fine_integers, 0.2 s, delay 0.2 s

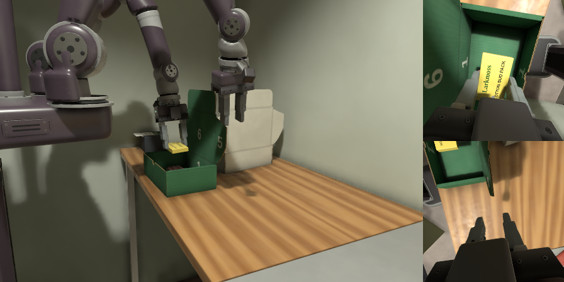R 400 -279 228, 17 20 -96, 98 -13 14, 35. L 359 -47 123, 3 -17 -98, -98 16 -6, 51. Base. Camera -81 -868 323, 57 80 -20, 82 -58 1
40032,-27917,22803,-22943,-20450,-4107,3484,35945,-4711,12252,19612,-23290,2350,5084,0,0,0

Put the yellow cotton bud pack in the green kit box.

40041,-27909,22801,-22934,-20445,-4114,3484,37130,-9928,5625,19880,-23086,2511,4876,-7,-19,-1
